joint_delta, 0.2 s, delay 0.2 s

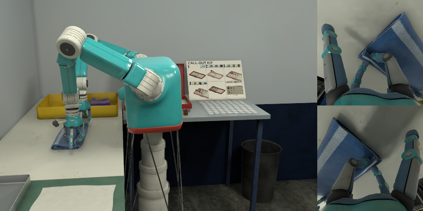R joints 111 41 -115 119 -81 50 91, 361 -120 34, -2 0 -100, -100 2 2, 7, tips 0 -10 122, 90 0 114, 0 10 121, -90 0 114. L joints 125 34 -133 119 -68 32 81, 364 135 32, -1 0 -100, 100 -1 -1, 7, tips 0 10 122, 90 0 114, 0 -10 121, -90 0 114. Torso joints 379. Base. Camera 95 1533 573, -8 -96 -26, -100 8 0

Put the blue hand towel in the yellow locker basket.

R504500500512495498514519t500490501i507500495m500509502r494500495 L511498495517484490523519t500510500i504500496m500491502r494500495 B500500500
